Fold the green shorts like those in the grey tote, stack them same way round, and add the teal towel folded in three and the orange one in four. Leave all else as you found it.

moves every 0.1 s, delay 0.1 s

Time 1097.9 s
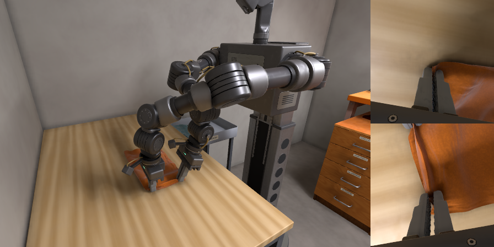C522 R494628414464593495455488589007e495538466 L470628401496599514452486586003e527530383

L499503501
hold
R499503501
hold
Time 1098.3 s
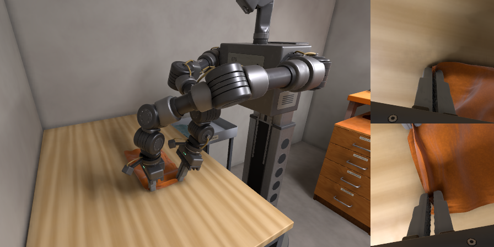C522 R493628415464593495456487589007e495538466 L470628401496599514452486586003e527530384

L500502500
R499502501
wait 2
R500500500500500499505
R500499500499499499509
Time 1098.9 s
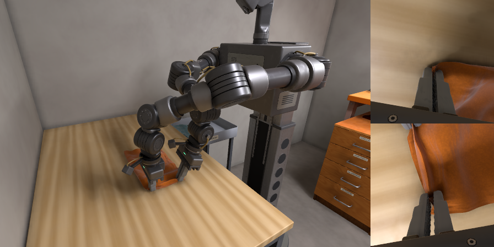C522 R493627415464593495456487589006e495538466 L470628401496599514452486586003e527530384

R499497500498499499500
R499495500498499499517e494492503
R500494500498499498500
R500493500497499498509
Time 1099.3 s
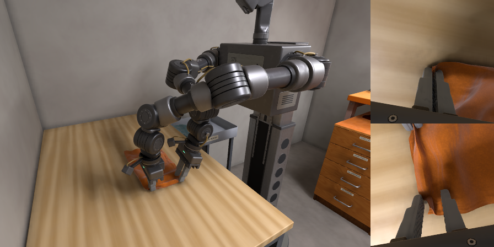C522 R493626415465593493455490589025e493536467 L470628401496599514452486586003e527530384

R500493500497499498500
R499492500497499498510
R500491500497499498500
R500491500497499498500e491488506
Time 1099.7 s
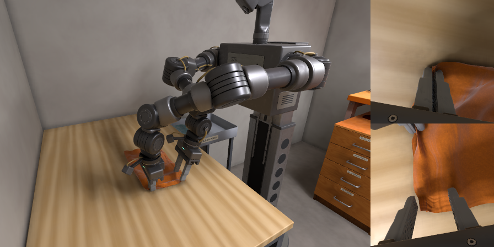C522 R493622415468594488453496588044e489533470 L470628401496599514452486586003e527529384

R500494500
hold
hold
hold
hold
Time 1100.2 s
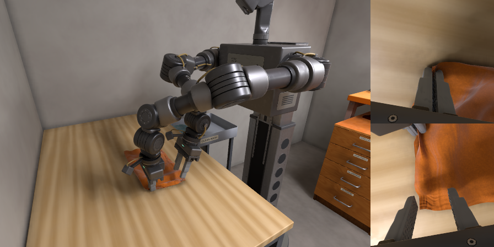C522 R493621415469594486453497588044e488530471 L470628401496599514452486586003e527530383

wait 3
R500504499501500498500
R500507498502500495504
R501509497503500493500
R501508497504500493506
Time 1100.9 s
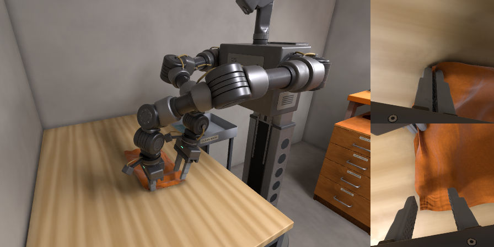C522 R494623414474596488452498588048e487532471 L470628401496599514452486586003e527530383

R501508497504500494500
R501507497503500494500
R501505498
hold
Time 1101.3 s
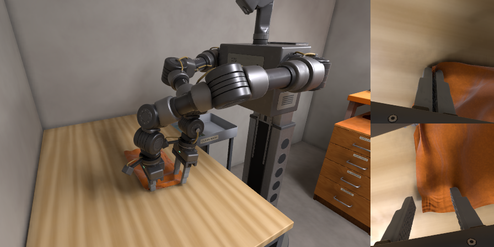C522 R494626413481598492452498588050e489534470 L470628401496599514452486586003e527530383

R500501500
hold
hold
R500501500501500500500
hold
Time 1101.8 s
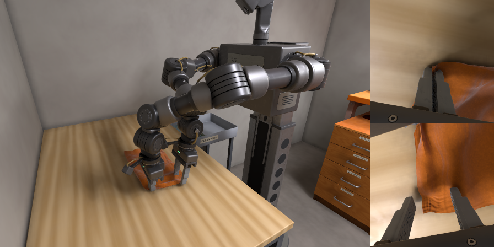C522 R494626413482598493452498588050e489535470 L470628401496599514452486586003e527530383

R500502500
R499503500
R499504500
R500503500
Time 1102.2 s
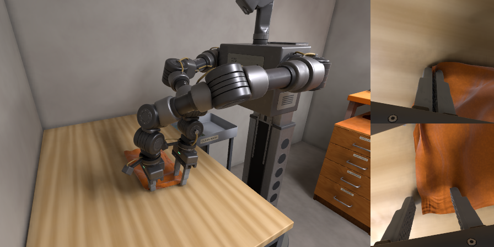C522 R494627413482598493452497588050e489535470 L470628401496599514452486586003e527530383

R500503500
R500503500
R499502501500500500494
R499502502
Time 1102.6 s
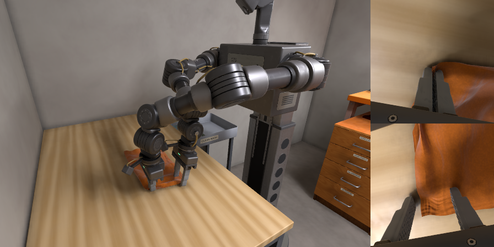C522 R494628413482598493452497588050e489536470 L470628401496599514452486586003e527530383

R498502503500500499488
R498502503
R498502503500500500494
R498502503
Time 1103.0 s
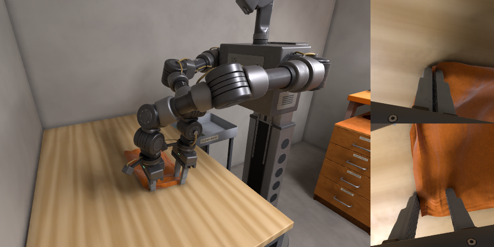C522 R493628414482598493452497588032e488536471 L470628401496599514452486586003e527530383

R498503503500500500494
R497503504
R497503504500500499494
R497502504
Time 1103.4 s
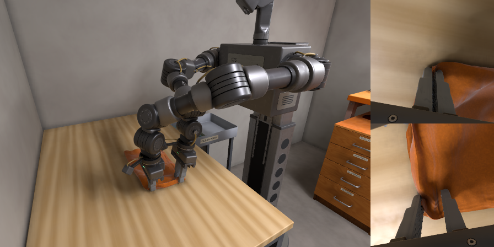C522 R493628415482598494452497588020e487536472 L470628401496599514452486586003e527530383

R497503503500500500494
R497503504
hold
hold
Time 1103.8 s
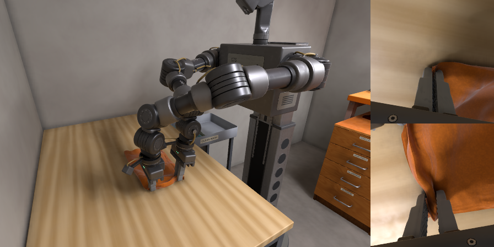C522 R492628416482598493452497588014e486536472 L470628401496599514452486586003e527530383

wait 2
R498502503500500500493
R497503505500500500493
R497503505500500500493
R498503502
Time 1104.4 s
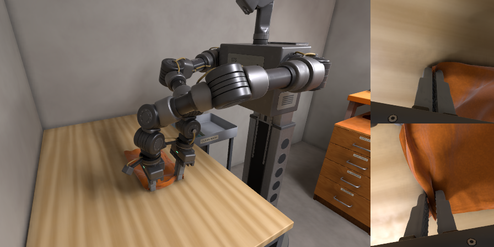C522 R492628417482598493452497588007e485535473 L470628401496599514452486586003e527530383

hold
hold
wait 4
R499498501 L500497500499500499500
R498494502499500500500 L499492500498500499500
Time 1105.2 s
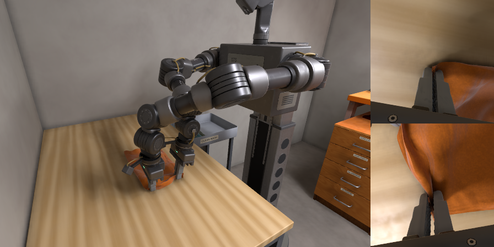C522 R492627418482598493452497588006e485535474 L470628401496599514452486586003e527529384

R498490502498500501500 L498487501497500499500
R498487503498500501500 L498484502496500499500
R499485504498500501500 L498482503496500499500
R497484505498500500500 L497482504497500499500
